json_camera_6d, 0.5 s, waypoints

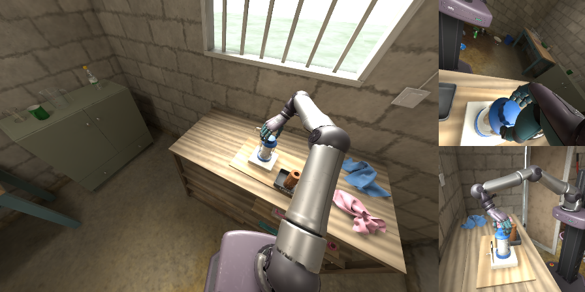R 285 -39 810, 0 66 75, -91 30 -27, 58, tips 15 11 124, 21 83 126, 4 83 125, -12 83 122, -27 83 109. Base. Camera 796, 0 -66 -75
{"arm": {"position": [0.285, -0.039, 0.810], "rotation": [0.405, 0.685, -0.606, -0.914, 0.303, -0.269], "gripper": 0.058, "thumb": [0.015, 0.011, 0.124], "index": [0.021, 0.083, 0.126], "middle": [0.004, 0.083, 0.125], "ring": [-0.012, 0.083, 0.122], "little": [-0.027, 0.083, 0.109]}, "base": [0.000, 0.000, 0.000]}

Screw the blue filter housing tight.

{"arm": {"position": [0.285, -0.039, 0.810], "rotation": [0.342, 0.702, -0.624, -0.940, 0.255, -0.228], "gripper": 0.027, "thumb": [0.018, 0.046, 0.116], "index": [0.020, 0.061, 0.122], "middle": [0.004, 0.069, 0.123], "ring": [-0.012, 0.072, 0.122], "little": [-0.027, 0.074, 0.109]}, "base": [0.000, 0.000, 0.000]}
